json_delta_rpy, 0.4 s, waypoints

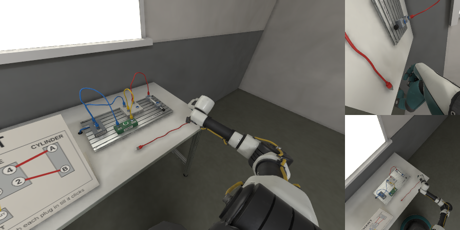R 471 -620 52, -3 -57 -82, 100 -7 2, 17, tips 17 24 106, 17 70 108, 7 44 74, -10 40 66, -22 39 60. Base. Head -41 36. Camera 111 -63 565, 55 -53 -65, -65 -76 7

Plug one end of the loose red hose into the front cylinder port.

{"arm": {"position": {"x": -3.9, "y": -9.0, "z": -18.2}, "rotation": {"roll": -4.6, "pitch": 1.2, "yaw": 0.6}, "thumb": {"thumb_x": 0.0, "thumb_y": -0.1, "thumb_z": 0.0}, "index": {"index_x": 0.0, "index_y": 0.3, "index_z": 0.0}, "middle": {"middle_x": 0.0, "middle_y": 0.0, "middle_z": 0.1}, "little": {"little_x": 0.2, "little_y": -0.1, "little_z": 0.0}}, "base": {"forward": -0.1, "left": 0.0, "turn_left": 0.0}}
